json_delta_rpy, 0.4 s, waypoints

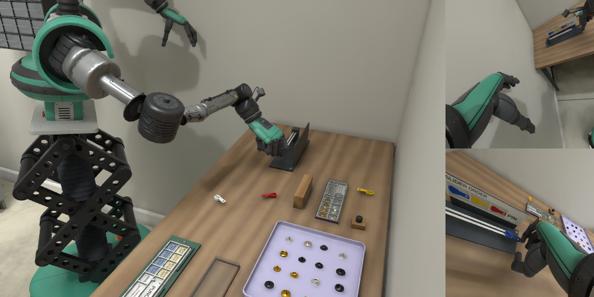R 577 -321 40, 9 5 -99, 57 -82 0, 13, tips 17 27 106, 17 66 107, 6 43 74, -10 41 65, -21 39 59. L 420 201 306, 0 1 -100, -94 34 0, 96, tips 15 12 123, 21 -106 124, 4 -106 125, -13 -107 122, -28 -104 102. Base. Camera 81 -1226 597, 30 83 -46, 94 -35 -1

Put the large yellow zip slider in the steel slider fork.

{"right": {"position": {"x": 30.8, "y": 30.6, "z": 2.1}, "rotation": {"roll": -1.0, "pitch": 1.5, "yaw": 0.1}, "thumb": {"thumb_x": 0.1, "thumb_y": 0.1, "thumb_z": 0.0}, "index": {"index_x": -0.2, "index_y": 0.0, "index_z": 0.5}, "middle": {"middle_x": 0.0, "middle_y": -0.1, "middle_z": -0.2}, "ring": {"ring_x": 0.0, "ring_y": -0.8, "ring_z": 0.7}, "little": {"little_x": -0.6, "little_y": 0.1, "little_z": -0.4}}, "left": {"position": {"x": 0.8, "y": -0.1, "z": -0.4}, "rotation": {"roll": 0.0, "pitch": 0.1, "yaw": 0.0}}, "base": {"forward": -0.1, "left": 0.0, "turn_left": 0.0}}
